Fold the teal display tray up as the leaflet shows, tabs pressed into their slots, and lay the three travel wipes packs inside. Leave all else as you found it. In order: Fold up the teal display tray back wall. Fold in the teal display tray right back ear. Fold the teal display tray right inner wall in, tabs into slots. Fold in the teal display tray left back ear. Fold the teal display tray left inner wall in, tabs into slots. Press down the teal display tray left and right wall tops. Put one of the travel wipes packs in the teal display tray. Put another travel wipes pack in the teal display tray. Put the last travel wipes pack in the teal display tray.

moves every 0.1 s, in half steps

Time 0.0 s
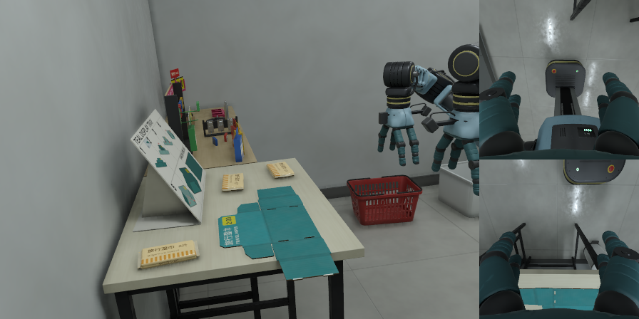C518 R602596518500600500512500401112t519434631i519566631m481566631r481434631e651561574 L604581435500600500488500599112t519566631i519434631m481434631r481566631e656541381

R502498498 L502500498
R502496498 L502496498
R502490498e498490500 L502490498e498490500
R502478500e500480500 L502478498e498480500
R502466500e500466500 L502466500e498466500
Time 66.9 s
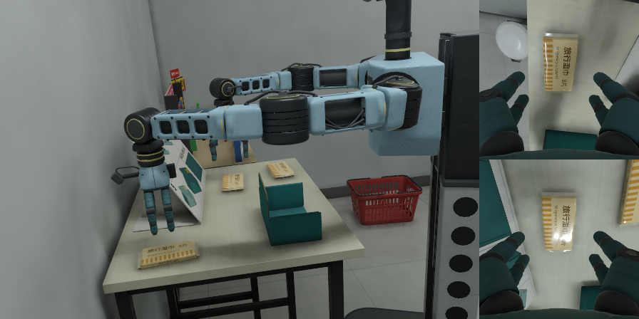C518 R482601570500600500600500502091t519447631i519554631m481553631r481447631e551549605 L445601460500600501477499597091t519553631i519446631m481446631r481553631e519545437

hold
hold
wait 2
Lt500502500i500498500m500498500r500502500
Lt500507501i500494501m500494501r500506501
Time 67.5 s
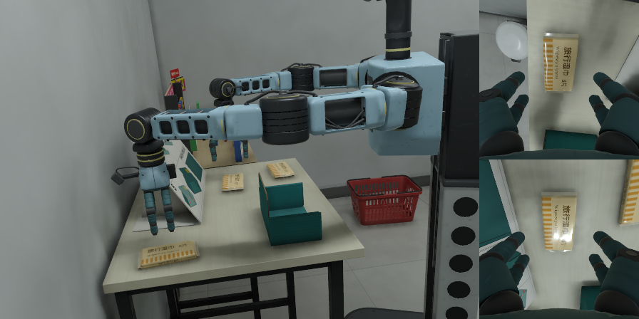C518 R482601570500600500600500502091t519447631i519554631m481553631r481447631e551549604 L445601460500600501477499597092t519554631i519446631m481446631r481554631e519545437

Lt500510500i500490500m500490500r500510500
Lt500510500i500490500m500490500r500510500
hold
hold
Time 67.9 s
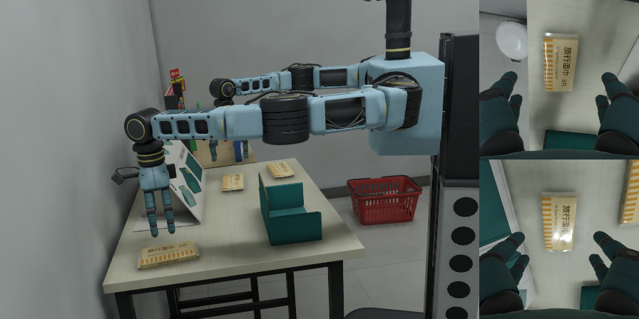C518 R482601570500600500600500502091t519447631i519554631m481553631r481447631e551549604 L445601460500600501477499597112t519566631i519435631m481435631r481565631e519545437

hold
Lr500501500
L504500500t500493500i500507500m500507500r500493500
L504514502500502500500t500488500i500512500m500512500r500488500
L506532502t500489500m500511500
L506548502498504500500t500498501i500503501m500504501r500497501
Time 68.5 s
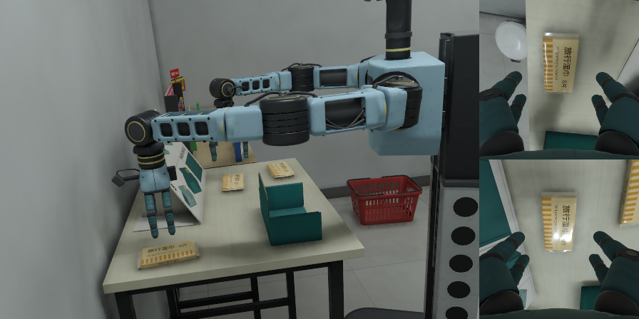C518 R482601570500600500600500502091t519447631i519554631m481553631r481447631e551549604 L445604460500600501478499597095t519555631i519444632m481444632r481556632e518546437

L506554502t500495501i500509501m500509501r500492501
L504554502498504500500t500499500i500502500m500501500r500498500
L504550502t500495499i500507500m500507500r500493500
L504546502t500496500i500505500m500505500r500494500
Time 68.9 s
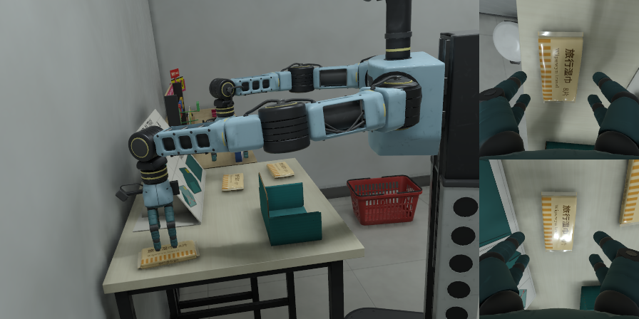C518 R482601570500600500600500502091t519447631i519554631m481553631r481447631e551549604 L445613460501600500480500598088t519553632i519449632m481449632r481551632e518549438

L504544502t500501500i500500499m500501500r500500499
L504548502t500502500i500496499m500496499r500504499
L504548502t500501499i500498499m500498499r500502499
L504542502t500496500i500506500m500505500r500495500
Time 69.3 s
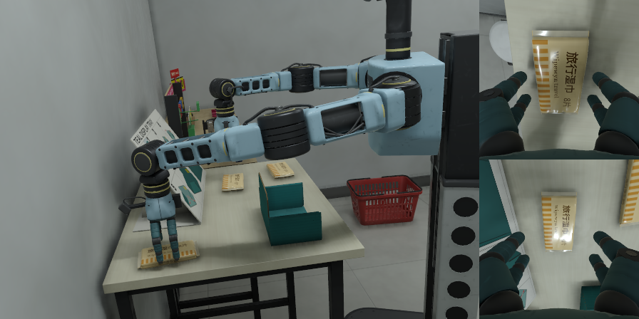C518 R482601570500600500600500502091t519447631i519554631m481553631r481447631e551549604 L445620460501600500480500598087t519552632i519449631m481449632r481551632e518553439

L504530502t500496500i500505500m500504500r500495500
L504516500t500489500i500510500m500510500r500490500
L504508500t500498500i500503500m500503500r500497500
Lt500495500i500508500m500508500r500492500
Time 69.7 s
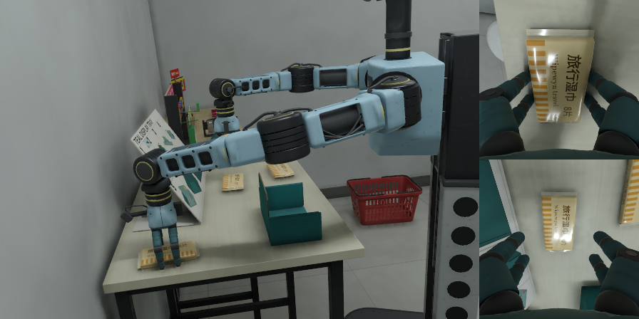C518 R482601570500600500600500502091t519447631i519554631m481553631r481447631e551549604 L445625460500600500480500598072t519545632i519457631m481456632r481544631e518555440

Lt500496500i500503500m500503500r500496500
Lt500496500
Lt500496500
Lt500498500i500506500m500505500r500495500
Lt500495499i500510499m500509499r500490499
Li500510499m500510499
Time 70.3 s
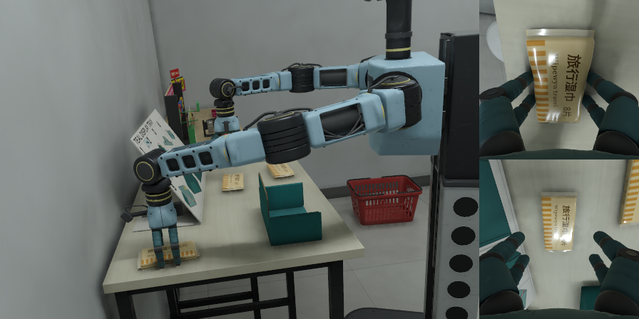C518 R482601570500600500600500502091t519447631i519554631m481553631r481447631e551549604 L445625460500600500480500598064t519542631i519461631m481460631r481540631e518555440

Lt500494499i500510499m500509499r500490499
Lt500494500m500508499
Lt500496500i500506500m500505500r500494500
hold
hold
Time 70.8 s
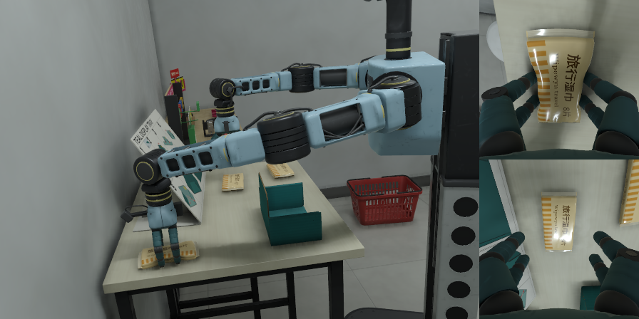C518 R482601570500600500600500502091t519447631i519554631m481553631r481447631e551549604 L445625460500600500480500598056t519537631i519465631m481465631r481536631e518555440

L504496500i500504500m500502500r500496500
L504492500i500503500r500497500
L504480500m500501500
L504464502t500499500
L510446506500490502500i500503500
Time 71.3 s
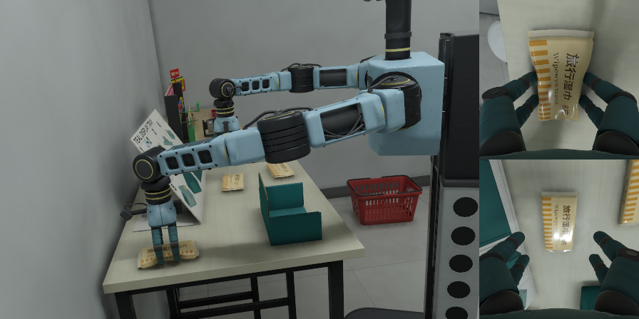C518 R482601570500600500600500502091t519447631i519554631m481553631r481447631e551549604 L445623460500600500480500598056t519537631i519465631m481464631r481536631e518554439

L522430510500476500500r500498500
L542418518500458500500i500502500
L560408524500446500500
L578404531500440500500
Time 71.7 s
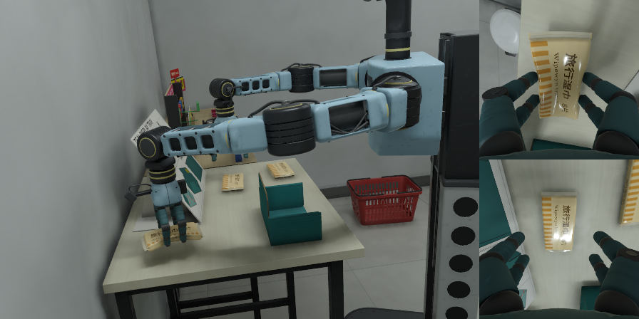C518 R482601570500600500600500502091t519447631i519554631m481553631r481447631e551549604 L450611463500600500461500592057t519537631i519465631m481464631r481536631e521548432

L592404533500438500500
L602410535500440498500
L608416537500440498500
L614424539502440498500
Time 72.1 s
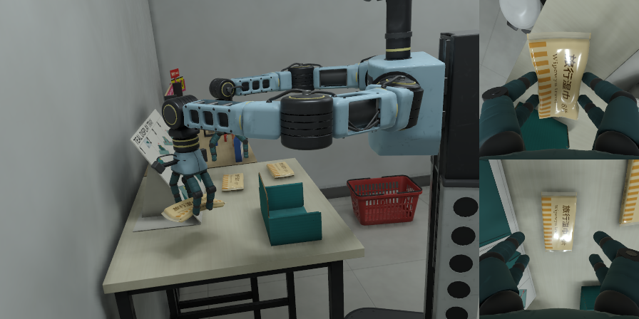C518 R482601570500600500600500502091t519447631i519554631m481553631r481447631e551549604 L466596468499600499432500573057t519537631i519465631m481464631r481536631e528543422

L620430541502440498500e534476464
L624440541502442498500
L628448541500442496500
L628458543500440496500
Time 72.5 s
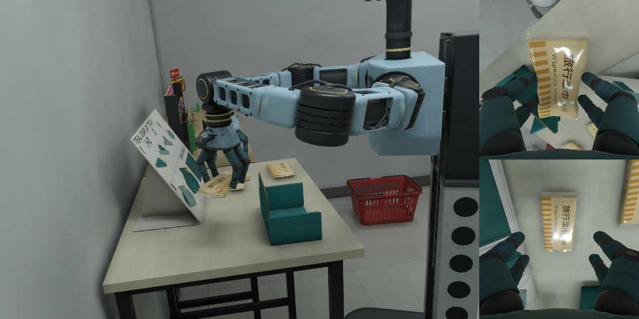C518 R482601570500600500600500502091t519447631i519554631m481553631r481447631e551549604 L485585474498600500412499547057t519537631i519465631m481464631r481536631e534540415

L628468545500438496500
L628484545500436496500
L626500545502434496500
L620522543502442498500
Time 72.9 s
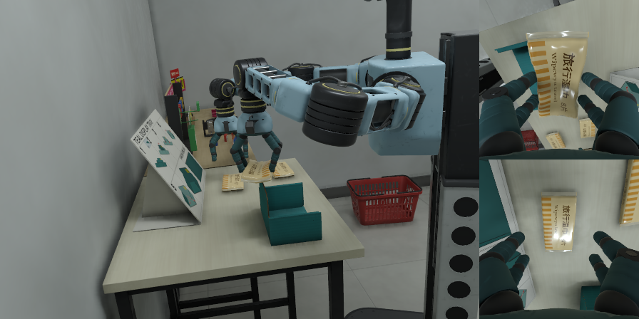C518 R482601570500600500600500502091t519447631i519554631m481553631r481447631e551549604 L504582481499600499401499517057t519537631i519465631m481464631r481536631e537539413

L612544543502458498500
L592564539500478496500
L568574533500490496500
L542562522
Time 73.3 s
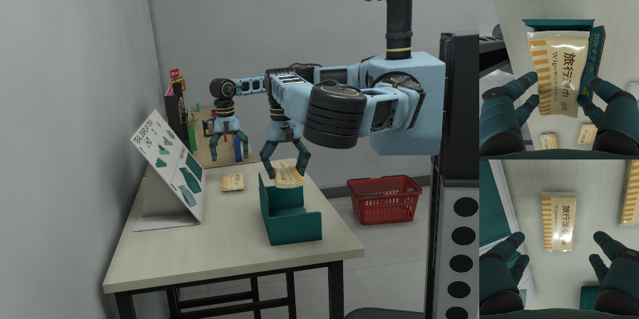C518 R482601570500600500600500502091t519447631i519554631m481553631r481447631e551549604 L521589487499600499400499494057t519537631i519465631m481464631r481536631e536541413

L522536512
hold
hold
hold
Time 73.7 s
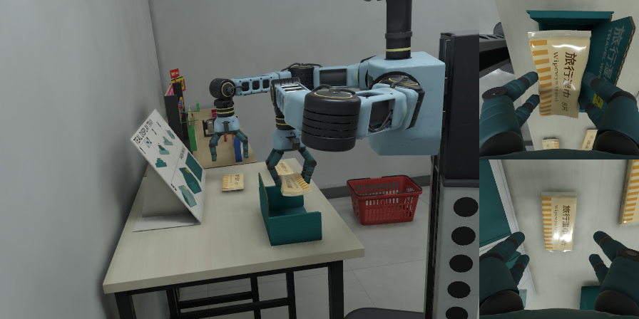C518 R482601570500600500600500502091t519447631i519554631m481553631r481447631e551549604 L524596489500600500400500493057t519537631i519465631m481464631r481536631e535542414

hold
hold
hold
hold
L502498502
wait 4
Rt500499500m500501500r500499500
Rt500496501i500504501m500504501r500496501
Rt500492501i500508501m500509501r500491501
Rt500490500i500511500m500511500r500489500
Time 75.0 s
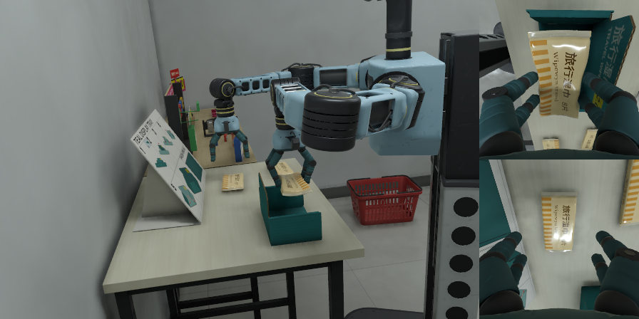C518 R482601570500600500600500502099t519442632i519557632m481557632r481443632e551549604 L524596489500600500400500493057t519537631i519465631m481464631r481536631e535542414

Rt500492499i500509499m500509499r500491499
hold
Rt500498500i500502500r500498500
Rm500501500
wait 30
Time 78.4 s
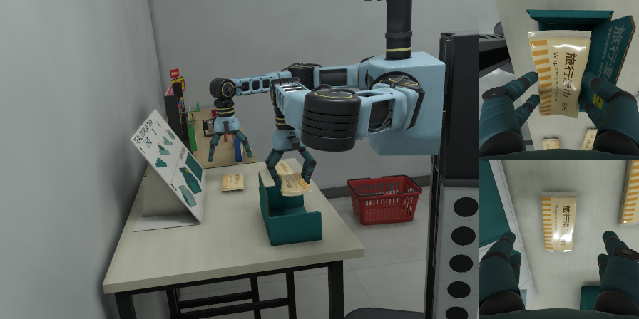C518 R482601570500600500600500502112t519434631i519566631m481566631r481434631e551549604 L524596489500600500400500493057t519537631i519465631m481464631r481536631e535542414

R504512516500502500500t500503500i500497500m500496500r500503500 L504534498e500504500
R504526532t500512500i500488500m500488500r500512500 L506570498
R504542546500504500500m500488500 L506598496
R502552552t500501500i500497501m500497501r500503501 L506602498500500502500
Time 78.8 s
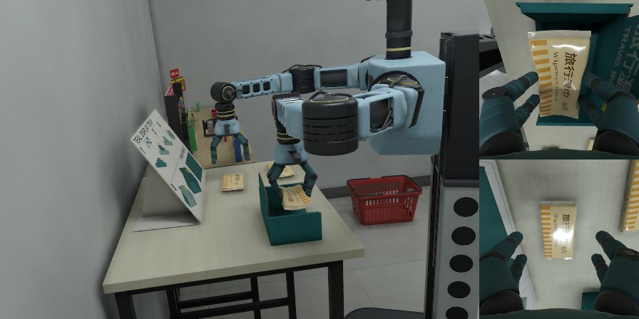C518 R482606575500600500600500501095t519445631i519556632m481556631r481444631e552550606 L525607489501600500400501493057t519537631i519465631m481464631r481536631e535544414

R502556548t500505500i500491501m500491501r500509501 L504596500
R502556542500502502500t500501500i500499500m500499500r500501500 L504588500
R504552530t500506500i500493500m500493500r500507500 L504568500
R504550522t500505500i500494500m500493500r500506500 L504546500m500501500
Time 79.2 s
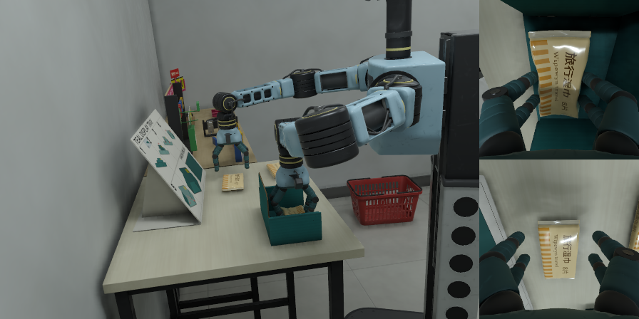C518 R482615581500600500600500499088t519447632i519552632m481551632r481448632e554555609 L525621489500600500400500493057t519537631i519465631m481464631r481536631e534549415

R504552512t500501500i500501500m500500499r500499500 L504526500t500502500i500498500m500497500r500502500
R502552506t500504500i500495500m500495500r500505500 L502514500t500509500i500490500m500491500r500509500
R502546502t500500499i500501499m500501499r500499499 Lt500512500i500486500m500487500r500513500
R502532500t500504500i500495500m500495500r500505500 Lt500510501i500488500m500488500r500512500
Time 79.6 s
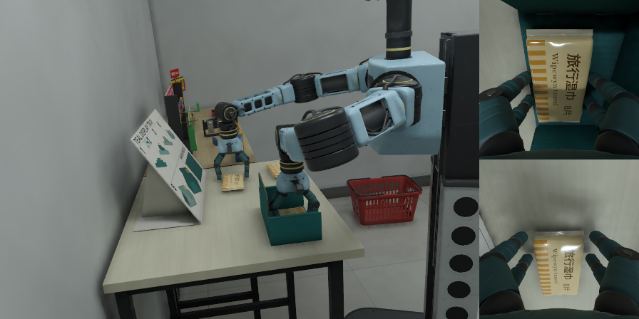C518 R482623582500600500600500499082t519451631i519549632m481548632r481451632e554558609 L525624489500600500400500493073t519545631i519457632m481457631r481544631e533551415

R502518500t500508500i500494499m500493499r500506499 Lt500506500i500492499
R502508500t500505500i500491499m500496499r500509499 Lt500502500m500496500r500504500
Rt500504499i500498499m500496499r500502499 Li500499500m500499500r500501500
Rt500504500i500496500m500497500r500504500
Ri500496500m500494500r500504500 L502500502
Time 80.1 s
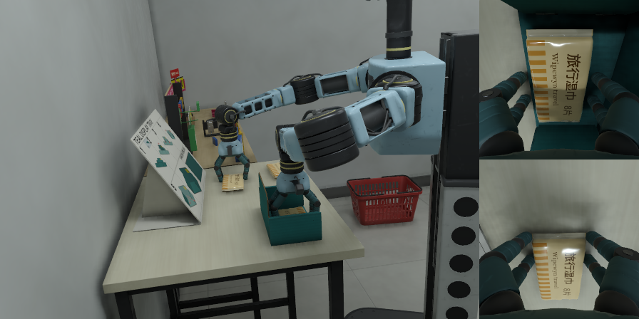C518 R482625582500600500600500499070t519457631i519543631m481543631r481457631e554560608 L525624489500600500400500493086t519551631i519449631m481449631r481551631e533551415

Rt500507500i500490500m500489500r500510500
Ri500490500m500489500r500510500
R504502502t500506499i500490499m500490499r500510499
Rt500505499
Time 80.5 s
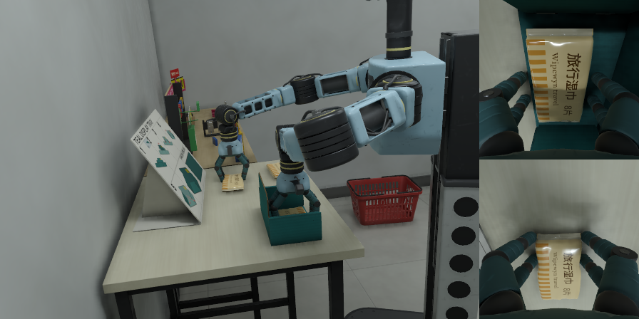C518 R482625582500600500600500499058t519463631i519537631m481536631r481462631e554560608 L525624489500600500400500493085t519551631i519449631m481449631r481551631e533551415

Rt500504500i500495500m500494500
Ri500497500r500505500
hold
Rm500496500
Ri500499500
R502500502t500501500r500503500 L502494500
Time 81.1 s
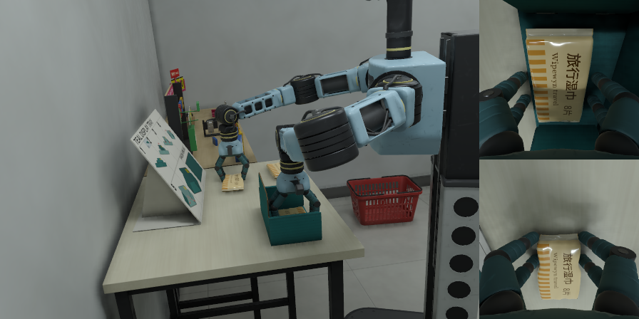C518 R482625582500600500600500499051t519466631i519533631m481535631r481464631e554560609 L525624489500600500400500493085t519551631i519449631m481449631r481551631e533551415

R502494502m500497500 L502482500
R502484502 L504462500
R502468500r500503500e500494502 L508434502e506474494
R510450496e500480508 L512412500e510466494
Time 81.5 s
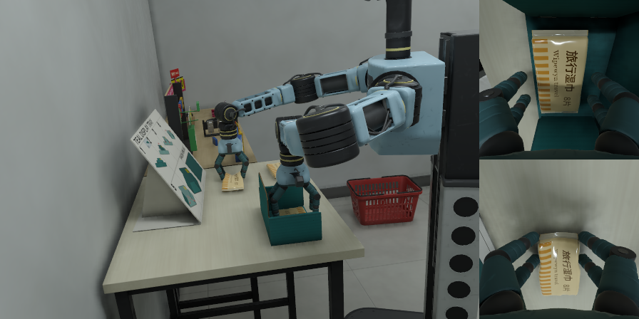C518 R482622582500600500600500499051t519466631i519534631m481535631r481464631e554559609 L525617489499600500400499493085t519551631i519449631m481449631r481551631e534549414

R526434484 L514398502
R546424468500498500500i500500501 L512394498t500502500i500497500m500498500r500502500
R564420445500496500500 L510392494
R575424423 L504394474t500502500r500502500
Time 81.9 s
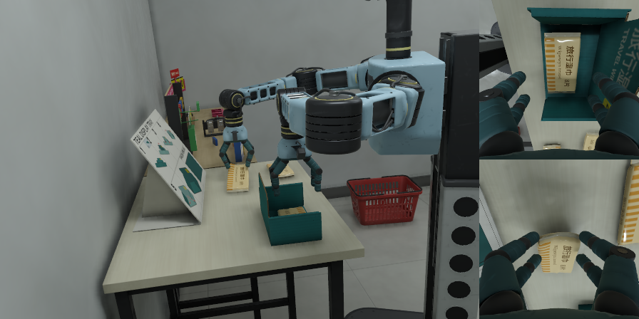C518 R488612578499600500600501500052t519466631i519534631m481533631r481466631e556554614 L527602489499600500400499493088t519552631i519448631m481448631r481552631e536543413

R581434403500496498500i500499500 L498398440
R581444391498496498500t500496500i500503499m500505500r500496500 L491414402
R581456383498496498500t500493500i500506499m500508500r500493500 L489444370
R579462379498496498500m500507500r500494500 L489476352
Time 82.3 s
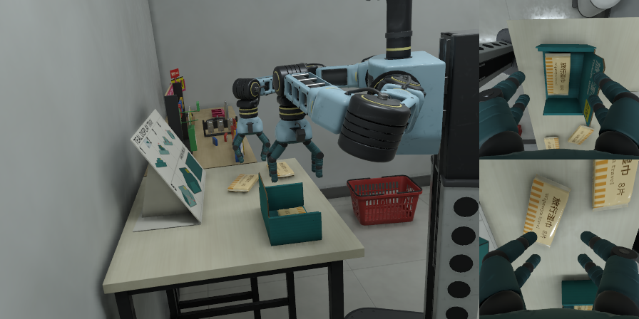C518 R502601558499600500600501503059t519462631i519537631m481537631r481463631e556550614 L525586472499600501400499493090t519553631i519447631m481447631r481553631e550544403

R575470375500496498500 L491504346
R571474371500496498500 L497524348e648558465
R567480369500496498500 L503538354e638554483
R563484369498496498500 L509544368e626544495
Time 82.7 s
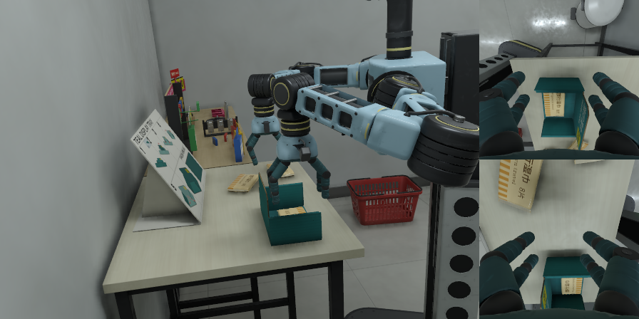C518 R513597537499600501600501505064t519460631i519540631m481539631r481461631e551548605 L524590447500600501400500493090t519553631i519447631m481447631r481553631e575553396

R559486368 L513544386e608518503
R553490366498496500500 L515536414e580504507
R547492364 L510522450e546496504
R541496362498496500500
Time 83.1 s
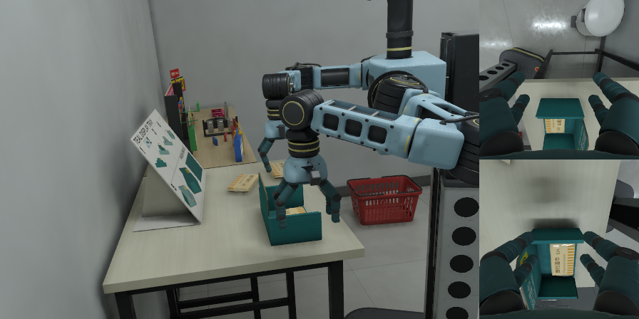C518 R521596517500600501600500506064t519460631i519540631m481539631r481461631e546547589 L526596434500600501400500493090t519553631i519447631m481447631r481553631e590556396

R533498364 L504502494
R523502374
R515502390
R509502418
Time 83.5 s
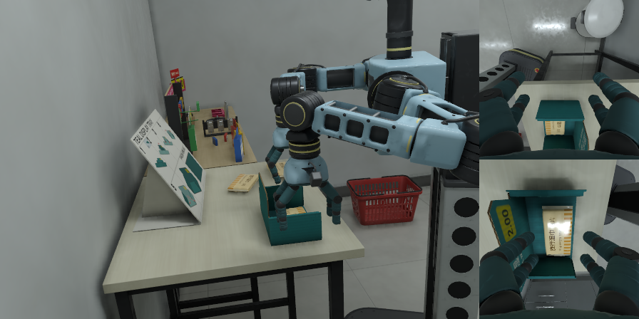C518 R525596493501600501600499508064t519460631i519540631m481539631r481461631e546546568 L526596433500600500400500493090t519553631i519447631m481447631r481553631e591556396

R504500452 L502498502
hold
hold
hold
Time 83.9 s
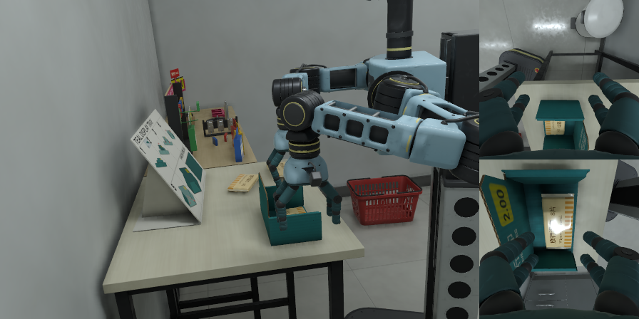C518 R525596489500600500600500508064t519460631i519540631m481539631r481461631e547546562 L526596434500600500400500493090t519553631i519447631m481447631r481553631e591556396

R502500502
R500498504t500496500i500505500m500505500r500495500
R492478520500506500500t500487500i500514500m500514500r500486500
R482456542500514500500
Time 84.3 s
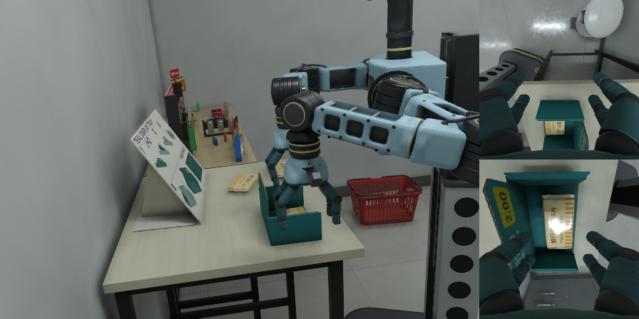C518 R524594490500600500600500506079t519452631i519547631m481547631r481453631e547546563 L526596433500600500400500493090t519553631i519447631m481447631r481553631e591556396

R467450576500520500500i500509500
R455458604500522500500
R445476624500520500500
R441492634500518500500
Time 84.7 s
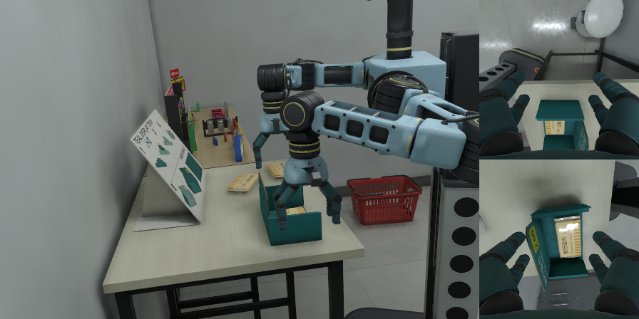C518 R516588507500600499600500494089t519447631i519553631m481553631r481447631e546543575 L526596434500600500400500493090t519553631i519447631m481447631r481553631e591556396

R441504636502518500500
R443512636502518500500
R443518636502516500500
R443522636502516500500
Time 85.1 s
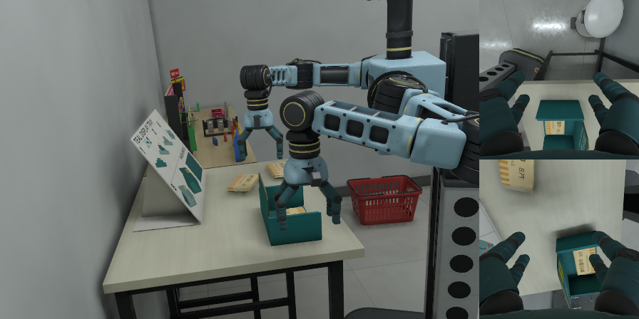C518 R506590529500600499599500484090t519447631i519553631m481553631r481447631e547544592 L526596433500600500400500493090t519553631i519447631m481447631r481553631e591556396

R443528636502516500500
R443532634502518500500
R447534630500518500500
R449534622500518500500
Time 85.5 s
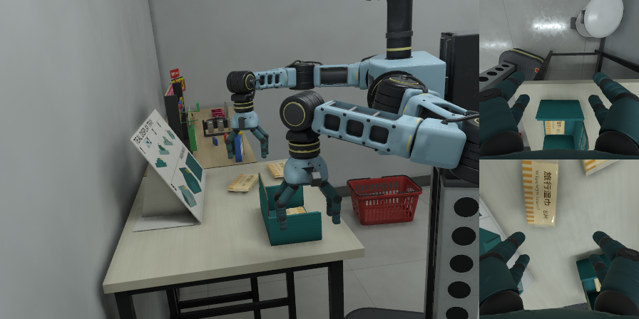C518 R497595551500600499597499474090t519447631i519553631m481553631r481447631e551547604 L526596434500600500400500493090t519553631i519447631m481447631r481553631e591556396

R459536606500516502500
R467534588502514502500
R480524558502510502500
hold
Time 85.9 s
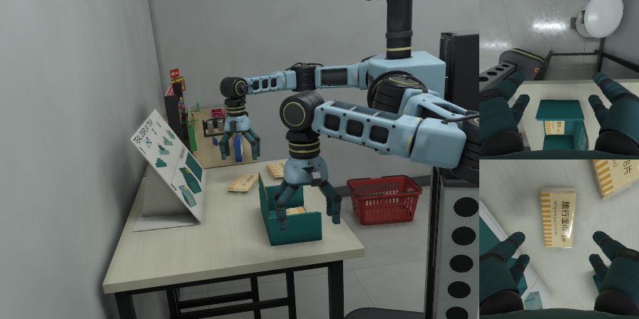C518 R491601565500600500594500467090t519447631i519553631m481553631r481447631e553549610 L526596434500600500400500493090t519553631i519447631m481447631r481553631e591556396

hold
R502500502
hold
hold
R504536500
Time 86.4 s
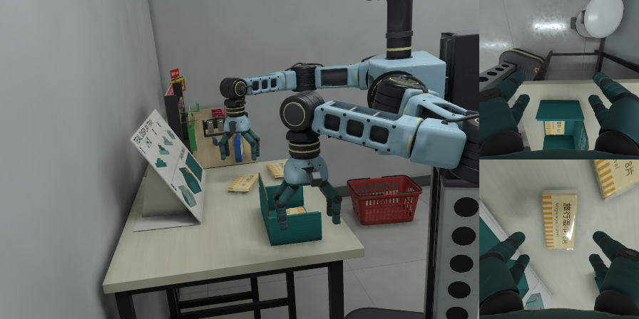C518 R491601566500600500594500467090t519447631i519553631m481553631r481447631e554550610 L526596433500600500400500493090t519553631i519447631m481447631r481553631e591556396

R504572500
R504598500
R502598502
R502584502
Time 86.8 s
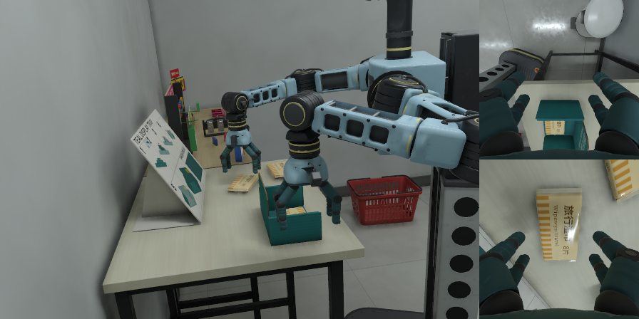C518 R491612566500600500594500467090t519447631i519553631m481553631r481447631e554556610 L526596433500600500400500493090t519553631i519447631m481447631r481553631e591556396

R504568500t500501500i500499500m500499500r500501500
R504550500t500505501i500493501m500494501r500506501
R502534500t500505500i500495500m500495500r500505500
R502520502t500512500i500489500m500489500r500511500
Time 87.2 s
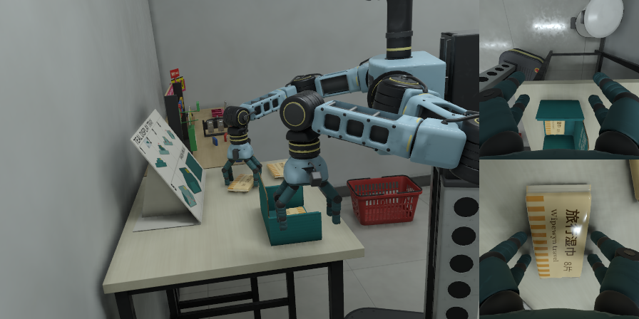C518 R491625565500600500594500467082t519451631i519549631m481550632r481451632e554560609 L526596433500600500400500493090t519553631i519447631m481447631r481553631e591556396

Rt500501500i500498500m500498500r500501500
Rt500505500i500491500m500492500r500508500
Rt500506500i500490500m500490500r500510500
hold
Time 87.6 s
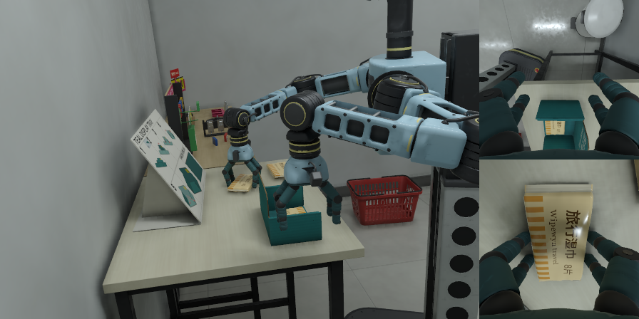C518 R491625565500600500594500467068t519458631i519542631m481543631r481457631e554560608 L526596433500600500400500493090t519553631i519447631m481447631r481553631e591556396

Rt500506500i500491500m500491500r500509500
Rt500506499i500490499m500491499r500509499
Ri500492499m500493499r500507499
Rt500504500
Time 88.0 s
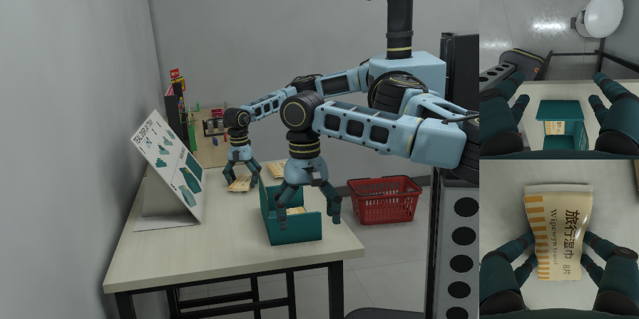C518 R491625565500600500594500467057t519463631i519536631m481536631r481464631e554560608 L526596433500600500400500493090t519553631i519447631m481447631r481553631e591556396

Rt500504500i500495500m500496500r500504500
Rt500503500m500497500
Ri500496500m500498500r500502500
Rt500502500i500497500
hold
R502500502m500499500r500501500
R502494502
R502482502i500498500
R502466502
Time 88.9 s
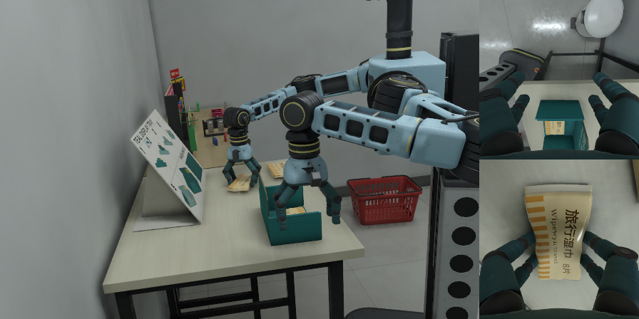C518 R491624566500600500594500467057t519464631i519537631m481537631r481463631e554560609 L526596434500600500400500493090t519553631i519447631m481447631r481553631e591556396

R512450498500496500500t500501500
R528434490500490500500
R546424474500482500500
R562418455500478500500
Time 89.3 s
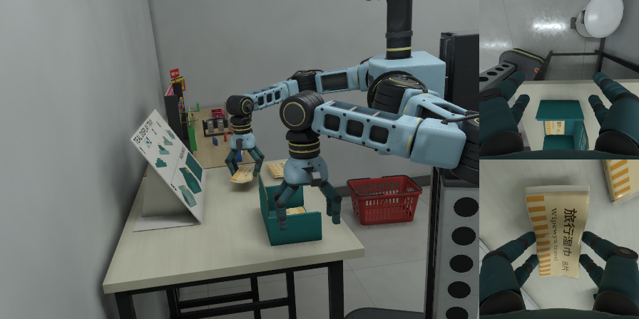C518 R495613563499600500596501473058t519463631i519537631m481537631r481463631e555556611 L526596434500600500400500493090t519553631i519447631m481447631r481553631e591556396

R575422433500476498500
R579428415500476498500
R579438403500478498500
R577450393500480498500
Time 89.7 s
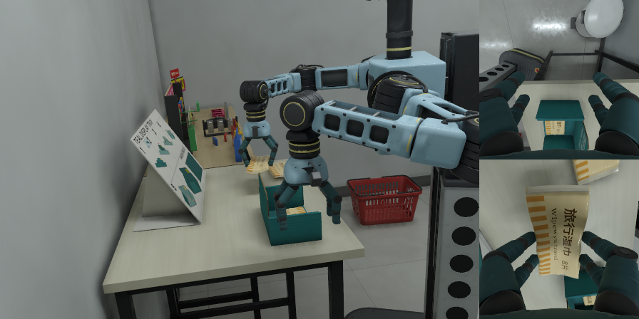C518 R506603551499600500599501484058t519463631i519537631m481537631r481463631e554551611 L526596433500600500400500493090t519553631i519447631m481447631r481553631e591556396

R573458385500480498500
R567466379500480498500
R561472374498480498500
R555478374498482500500
